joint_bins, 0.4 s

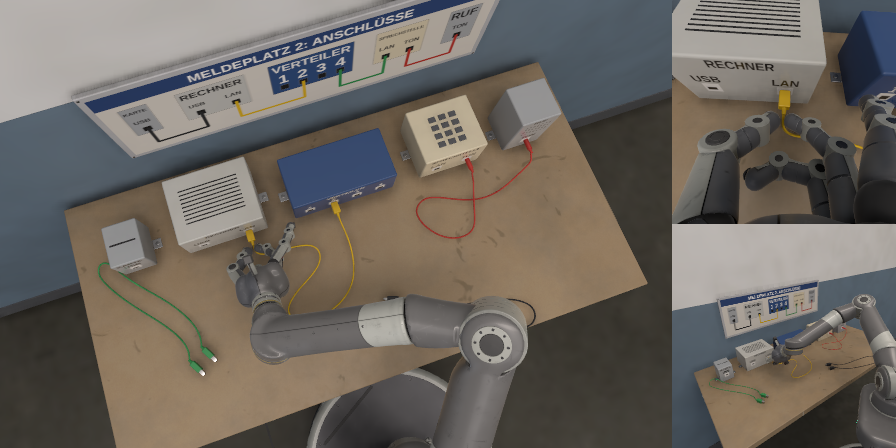R joints 70 62 79 124 -148 77 169, 672 -169 880, 67 -37 -65, -49 -87 0, 4, tips 0 -17 176, 30 98 176, 0 11 178, -30 -25 119. Torso joints 643. Base. Camera 393 -121 2025, 15 -19 -97, -75 -66 1

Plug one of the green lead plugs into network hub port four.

136 120 143 135 140 133 123 7 128 128 128 128 128 128 128 128 129 128 128 128 129 128 128 128
